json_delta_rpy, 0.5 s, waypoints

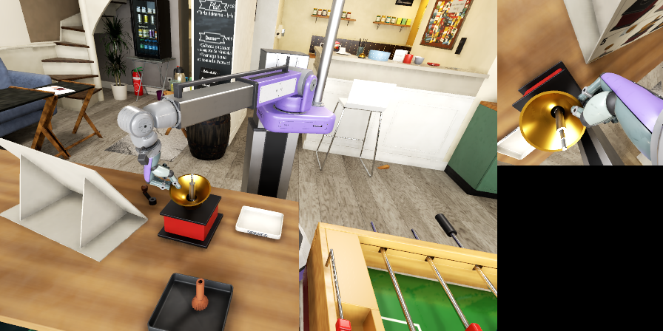R 543 -492 154, -8 78 -62, -26 -61 -74, 0, tips 19 43 121, 24 56 122, 5 48 120, -8 28 64, -17 31 56. Base. Camera 1230 -431 612, -85 19 -48, 16 98 10

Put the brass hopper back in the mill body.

{"arm": {"position": {"x": -4.7, "y": 0.9, "z": -2.4}, "rotation": {"roll": -1.3, "pitch": -5.3, "yaw": 0.2}, "thumb": {"thumb_x": 2.1, "thumb_y": 34.4, "thumb_z": -23.5}, "index": {"index_x": -3.9, "index_y": -20.0, "index_z": -8.0}, "middle": {"middle_x": -0.6, "middle_y": -11.0, "middle_z": -7.1}, "ring": {"ring_x": -0.2, "ring_y": 0.0, "ring_z": -1.2}, "little": {"little_x": 0.5, "little_y": 0.1, "little_z": 0.8}}}
